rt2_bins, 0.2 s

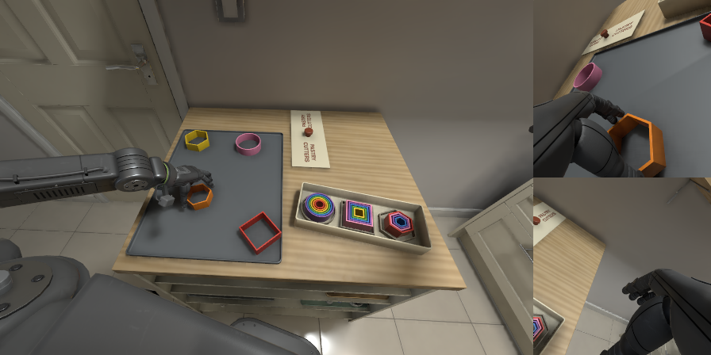R 466 -293 321, 0 0 -100, 100 0 0, 81, tips 13 -10 103, 18 89 104, 3 90 105, -11 90 102, -24 88 86. L 393 318 34, 0 0 -100, -93 36 0, 80, tips 12 7 104, 20 -86 105, 6 -85 105, -9 -34 55, -18 -33 50. Base. Head 18 51. Camera 125 25 530, 60 20 -77, 32 -95 0

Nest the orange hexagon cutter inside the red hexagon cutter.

0 128 128 128 128 128 128 0 128 128 128 128 128 128 128 128 128 128 128 128 128 128 128 128 128 128 128 128 128 6 128 127 128 128 128 128 128 129 128 128 128 128 128 128 128 128 128 128 128 128
